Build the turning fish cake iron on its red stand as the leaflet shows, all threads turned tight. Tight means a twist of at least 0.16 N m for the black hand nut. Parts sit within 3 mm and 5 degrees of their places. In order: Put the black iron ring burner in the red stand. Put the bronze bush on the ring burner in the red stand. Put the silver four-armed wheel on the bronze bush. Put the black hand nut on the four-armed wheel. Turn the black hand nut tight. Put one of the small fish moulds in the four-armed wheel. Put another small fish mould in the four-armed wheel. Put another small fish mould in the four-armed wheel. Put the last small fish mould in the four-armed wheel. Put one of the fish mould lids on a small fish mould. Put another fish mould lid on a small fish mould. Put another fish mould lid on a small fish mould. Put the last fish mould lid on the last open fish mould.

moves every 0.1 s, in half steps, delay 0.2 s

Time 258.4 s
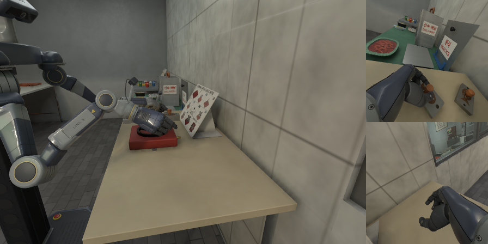C519 R489559413555557561574499433023t515521625i515574626m506544574r490540566l479539560e388580368 L472600616577557529535500406008t515470624i515438625m507456567r490460560l479460554e380567528

L491452480500510500500m500500497
L483434459500520500500t503481493m500499498r499499499l500499499
L475428443500528500500e462544476
L475428434502534499500
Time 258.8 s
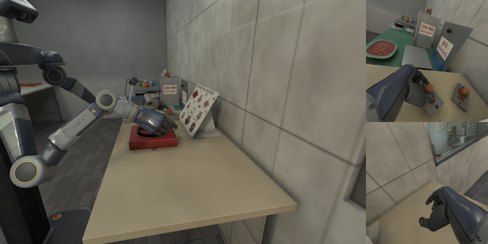C519 R489559413555557561574499433023t515521625i515574626m506544574r490540566l479539560e388580368 L471593613578558524530500405008t514470624i515438625m507456564r490459557l479460552e378570526

L475432431502536499500t503481494m500500499r500499499
L477434430500538500500
L477434430500538500500
L476434428500538500500
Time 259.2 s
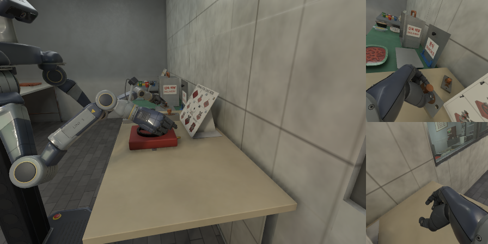C519 R489559413555557561574499433023t515521625i515574626m506544574r490540566l479539560e388580368 L466579597582557505506501400009t515470624i515438625m507455563r490458556l478459551e370579521

L476436428500538500500
L477436430499538498500
L477436430499536498500
L477436430500536500500
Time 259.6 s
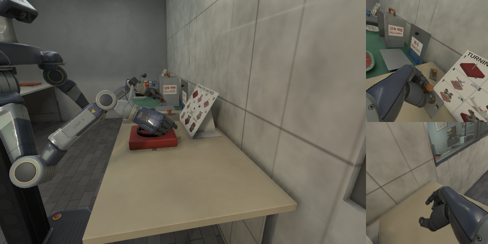C519 R489559413555557561574499433023t515521625i515574626m506544574r490540566l479539560e388580368 L461565581580557482478501403009t515470624i515438625m507455563r490458556l478459551e365581521

L477440430498538501500
L476444433498538501500
L478452432500536500500
L477458430500536500500
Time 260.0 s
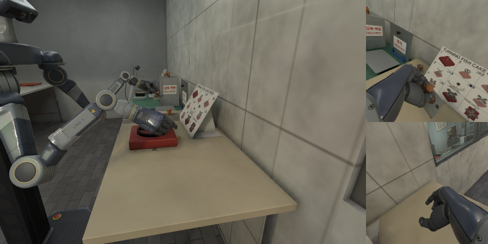C519 R489559413555557561574499433023t515521625i515574626m506544574r490540566l479539560e388580368 L456552565572557461452501412009t515470624i515438625m507455563r490458556l478459551e365580524

L477466430498538501500
L478474432498538501500
L480482431498536501500e502494511
L480492431498536501500
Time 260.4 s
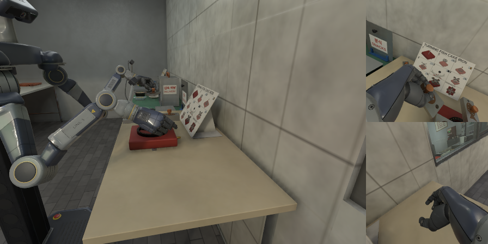C519 R489559413555557561574499433023t515521625i515574626m506544574r490540566l479539560e388580368 L451544548559558443430501429009t515470624i515438625m507455563r490458556l478459551e367578527

L480498431500536500500
L480502428500536500500
L480506428498536501500
L479508429498538501500
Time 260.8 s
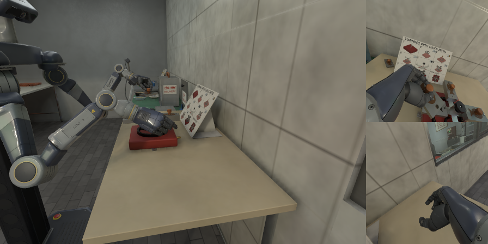C519 R489559413555557561574499433023t515521625i515574626m506544574r490540566l479539560e388580368 L446543532541558430413501450009t515470624i515438625m507455563r490458556l478459551e367578527

L480506428500538500500
L479506426500536500500
L479506426500536500500
L479506426500536500500
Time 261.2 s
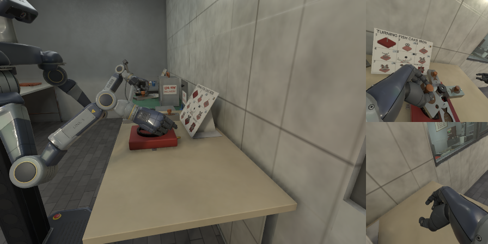C519 R489559413555557561574499433023t515521625i515574626m506544574r490540566l479539560e388580368 L442545516520558421403500476009t515470624i515438625m507455563r490458556l478459551e368578525

L480510428500536500500
L479516426498536501500
L482528430498534501500
L482544439500530500500
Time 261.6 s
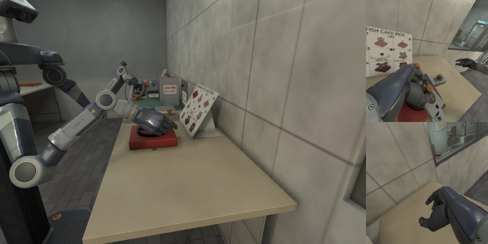C519 R489559413555557561574499433023t515521625i515574626m506544574r490540566l479539560e388580368 L437547500498558418400500503009t515470624i515438625m507455563r490458556l478459551e369579522

L486550457499522498500
L493544481
L498532497
L498518501
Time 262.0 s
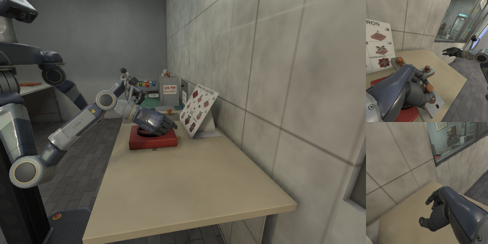C519 R489559413555557561574499433023t515521625i515574626m506544574r490540566l479539560e388580368 L433557488482557420403500522009t515470624i515438625m507455563r490458556l478459551e366582517

hold
L498500501
hold
hold
hold
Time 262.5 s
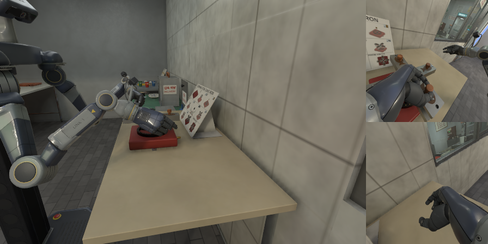C519 R489559413555557561574499433023t515521625i515574626m506544574r490540566l479539560e388580368 L433561488482557420402500522009t515470624i515438625m507455563r490458556l478459551e364584515

L497498502
hold
L497498502
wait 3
L497500499
L500506500
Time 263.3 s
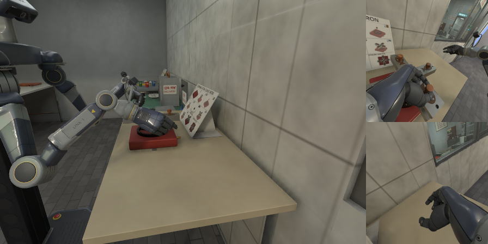C519 R489559413555557561574499433023t515521625i515574626m506544574r490540566l479539560e388580368 L433561489482557420402500522009t515470624i515438625m507455563r490458556l478459551e364584515

L502510499497502499500
L500510500
L498508501
L498508501
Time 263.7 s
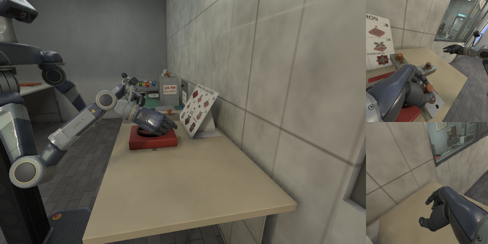C519 R489559413555557561574499433023t515521625i515574626m506544574r490540566l479539560e388580368 L434562488481556419403501523009t515470624i515438625m507455563r490458556l478459551e363585515

L497510499
L497510499
L497510499
L498510501
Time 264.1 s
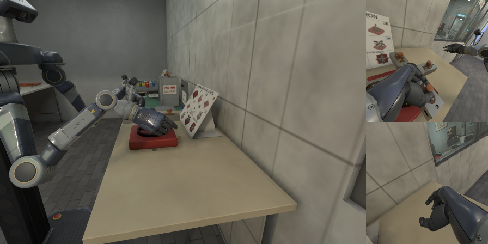C519 R489559413555557561574499433023t515521625i515574626m506544574r490540566l479539560e388580368 L434565488481556419403501523009t515470624i515438625m507455563r490458556l478459551e362585514

L498508501
hold
hold
L498500501498500501500t502484495i503515495
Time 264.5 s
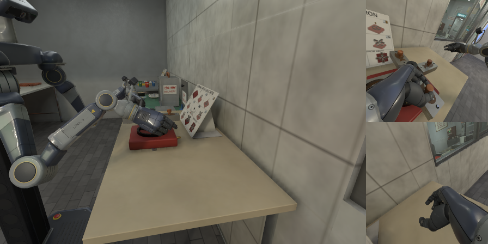C519 R489559413555557561574499433023t515521625i515574626m506544574r490540566l479539560e388580368 L434567489481556419403501523009t516470624i515438625m507455563r490458556l478459551e361586514

L498500501496500500500t501494499i501506499
L498500501494500501500t500501500i500499500
L497500499494500501500t499502500i499498500
Lt500503500i500497500
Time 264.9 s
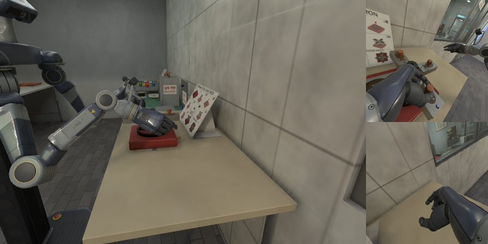C519 R489559413555557561574499433023t515521625i515574626m506544574r490540566l479539560e388580368 L434567489481554418403501523010t516471624i516437625m507455563r490458556l478459551e361586514

L497498499t500504500i500496500
Lt500506500i500493500m500501505r500502503l500501503
Lt499505500m500501506r500502506
Lm500500506r500500505l501503504
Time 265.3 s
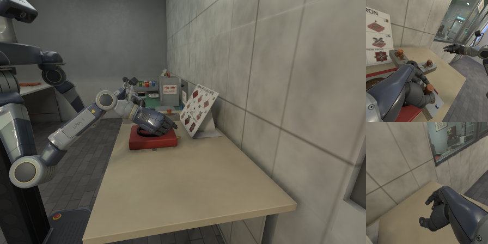C519 R489559413555557561574499433023t515521625i515574626m506544574r490540566l479539560e388580368 L434567489481552417403501523016t516475624i516433625m507455563r490458556l478459551e360586513

L498498501i499498500m499500506r500500503l501501505
L497488507500496500500m499500505r500500502
L493474516500494500500i500499500m500500504r500500502
L484478544500486500500m500500502r500500502l500500502
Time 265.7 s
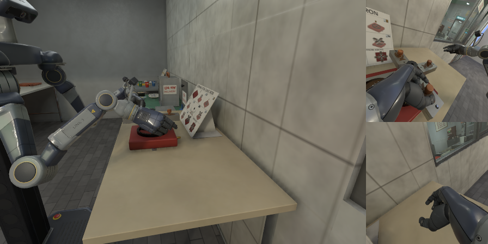C519 R489559413555557561574499433023t515521625i515574626m506544574r490540566l479539560e388580368 L434566489481552417403501523022t515479624i515427625m506456571r490459562l479461557e360586514

L477490572500476500500r500500502
L473502588500470500500
L471508592500468500500r500501501
L472512593502468499500
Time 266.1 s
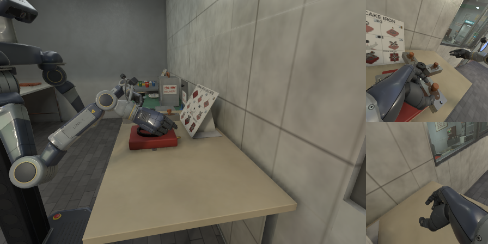C519 R489559413555557561574499433023t515521625i515574626m506544574r490540566l479539560e388580368 L431563500493553415400501509022t515479624i515427625m506457574r490459565l479461559e359587515

L472516593503468501500r500500501
L471516592501468502500
L471516589500468500500
L477512572502474499500
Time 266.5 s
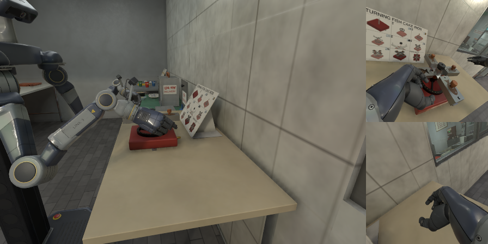C519 R489559413555557561574499433023t515521625i515574626m506544574r490540566l479539560e388580368 L426566521514553417401501484022t515479624i515427625m506457574r490460566l479461560e353589516

L483508550503482501500
L492504526
L497500507500498500500
hold
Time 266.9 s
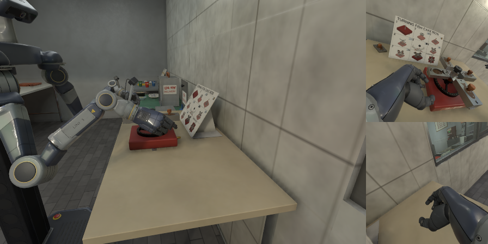C519 R489559413555557561574499433023t515521625i515574626m506544574r490540566l479539560e388580368 L422569535528554421406501467022t515479624i515427625m506457574r490460566l479461560e350589517

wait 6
R497496499 L499496498
R497484499e502484499 L499484498e497486502
R498468501e502466499 L499468498e497468502
R497458499e500458500 L498458501e498458501
